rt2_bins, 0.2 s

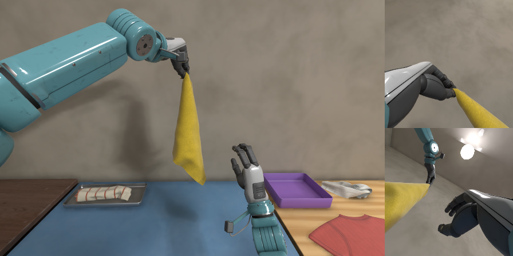R 691 -129 1078, 93 25 26, -25 -7 97, 34, tips 15 23 124, 21 71 125, 4 72 125. L 757 26 1317, 67 -24 -71, -67 24 -71, 0, tips 15 -39 125, 22 -50 125, 4 -49 127. Base. Head 0 17. Camera 200 0 1317, 96 0 -29, 0 -100 0

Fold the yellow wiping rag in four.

0 128 128 128 128 128 128 164 128 128 128 128 128 128 128 128 128 128 128 128 128 128 128 255 128 128 128 128 128 128 128 128 128 128 128 128 128 128
